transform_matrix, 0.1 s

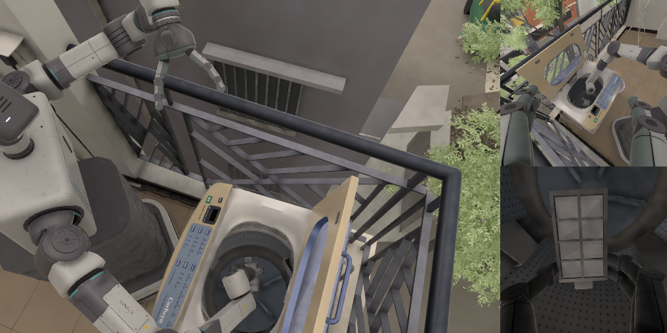R 486 -399 595, 30 25 -92, -89 42 -18, 63, tips 0 -42 145, 12 38 146, -12 38 147. L 483 -112 1364, -8 -79 -61, -96 22 -15, 126, tips 0 75 145, 12 -74 147, -12 -74 147. Camera 397 -613 2001, 18 39 -90, 90 -43 0
right matrix: -0.339 -0.892 0.299 0.486 -0.874 0.416 0.250 -0.399 -0.347 -0.177 -0.921 0.595; gripper: 0.063; thumb: 0.000 -0.042 0.145; index: 0.012 0.038 0.146; middle: -0.012 0.038 0.147
left matrix: -0.255 -0.963 -0.081 0.483 -0.574 0.219 -0.789 -0.112 0.778 -0.155 -0.609 1.364; gripper: 0.126; thumb: 0.000 0.075 0.145; index: 0.012 -0.074 0.147; middle: -0.012 -0.074 0.147

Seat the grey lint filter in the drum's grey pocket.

right matrix: -0.439 -0.823 0.360 0.500 -0.798 0.542 0.265 -0.401 -0.413 -0.171 -0.894 0.606; gripper: 0.049; thumb: 0.000 -0.010 0.137; index: 0.012 0.012 0.140; middle: -0.012 0.012 0.141
left matrix: -0.256 -0.963 -0.081 0.483 -0.574 0.219 -0.789 -0.112 0.778 -0.155 -0.609 1.364
